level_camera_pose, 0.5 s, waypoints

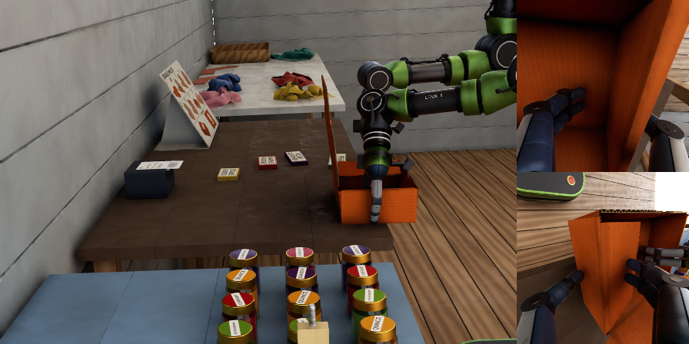R 264 484 1701, -9 80 -59, 1 -59 -81, 58, tips 0 -35 146, 12 40 146, -12 38 147. L 233 525 1485, -8 100 -2, -4 -2 -100, 49, tips 0 34 145, 12 -32 146, -12 -33 147. Base. Camera 1326, -1 27 96, 100 5 0
R566621675491580441501441419058t500500500i500500500m500500500 L558631621492600498496498400049t500500500i500500500m500500500 B500500500

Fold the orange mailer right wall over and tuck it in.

R566628674482598488498487401048t500509499i500495500m500495500 L558630621493599513495513401057i500485503
